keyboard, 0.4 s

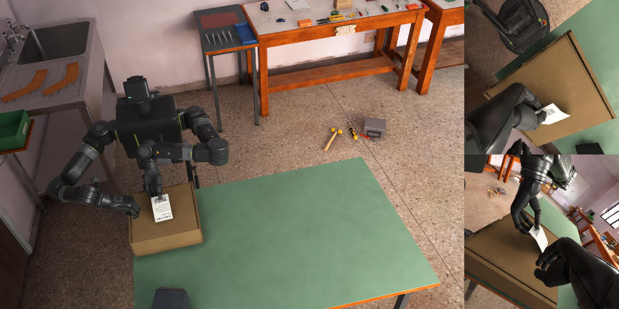R -536 1338 1101, 14 99 4, 96 -14 23, 4, tips 15 38 124, 21 56 125, 4 56 125, -13 57 121, -28 59 109. L -425 1341 1183, 21 50 -84, 20 -86 -46, 0, tips 13 -45 122, 17 -54 126, 4 -57 126, -13 -65 122, -27 -67 109. Base. Camera 1499, -6 68 73, 100 8 0

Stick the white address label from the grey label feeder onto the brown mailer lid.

R> d12 f7 w3 x1 L> a1 f10 w1
